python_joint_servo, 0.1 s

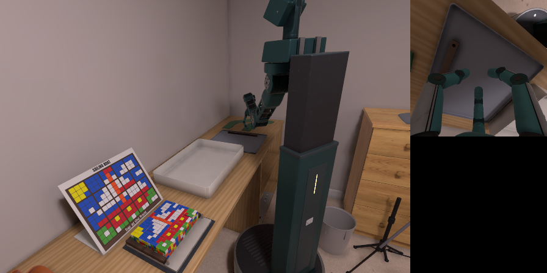R joints 22 37 79 -20 -86 -151, 552 -226 892, -7 5 -100, -56 82 8, 40, tips 0 -28 153, 25 14 153, -24 14 152. Torso joints 663. Base. Camera -644 735 1443, 84 -39 -38, -45 -89 -7
arm.servo_j([0.378, 0.638, 1.387, -0.353, -1.506, -2.633])
arm.gripper.move(0.040)
arm.move_thumb(0.000, -0.028, 0.153)
arm.move_index(0.025, 0.014, 0.153)
arm.move_middle(-0.024, 0.014, 0.152)
torso.move(0.663)
base.move(0.000, 0.000, 0.000)

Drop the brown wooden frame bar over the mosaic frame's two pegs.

arm.servo_j([0.425, 0.714, 1.125, -0.374, -1.269, -2.624])
arm.gripper.move(0.041)
base.move(0.000, 0.000, 0.001)
